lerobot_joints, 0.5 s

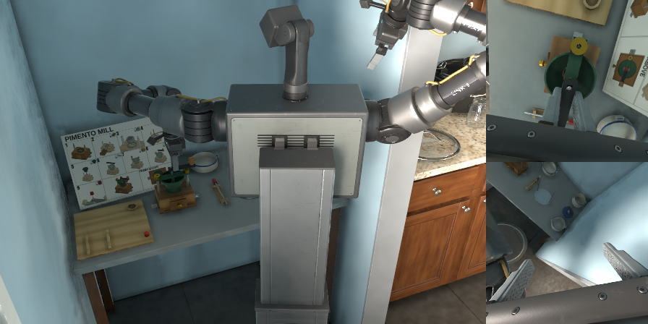R joints 32 138 50 135 -43 62 118, 217 -226 714, 52 20 -83, 85 -22 48, 110. L joints 85 60 -107 105 -74 -6 67, 430 439 170, -6 2 -100, 92 38 -5, 19. Torso joints 899. Base. Camera -1101 55 1201, 83 6 -55, 6 -100 -3
{"right_j1.pos": 31.8, "right_j2.pos": 138.2, "right_j3.pos": 50.5, "right_j4.pos": 135.3, "right_j5.pos": -43.1, "right_j6.pos": 61.9, "right_j7.pos": 118.1, "right_grip.pos": 100, "left_j1.pos": 85.2, "left_j2.pos": 60.3, "left_j3.pos": -107.0, "left_j4.pos": 105.0, "left_j5.pos": -73.6, "left_j6.pos": -6.1, "left_j7.pos": 66.7, "left_grip.pos": 17, "t1.pos": 898.5, "forward.pos": 0.0, "left.pos": 0.0, "turn_left.pos": 0.0}

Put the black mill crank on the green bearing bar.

{"right_j1.pos": 31.7, "right_j2.pos": 138.3, "right_j3.pos": 50.5, "right_j4.pos": 135.3, "right_j5.pos": -43.1, "right_j6.pos": 61.9, "right_j7.pos": 118.1, "right_grip.pos": 100, "left_j1.pos": 84.7, "left_j2.pos": 61.6, "left_j3.pos": -106.6, "left_j4.pos": 106.0, "left_j5.pos": -71.8, "left_j6.pos": -7.3, "left_j7.pos": 66.7, "left_grip.pos": 0, "t1.pos": 898.6, "forward.pos": -0.1, "left.pos": 0.0, "turn_left.pos": 0.0}
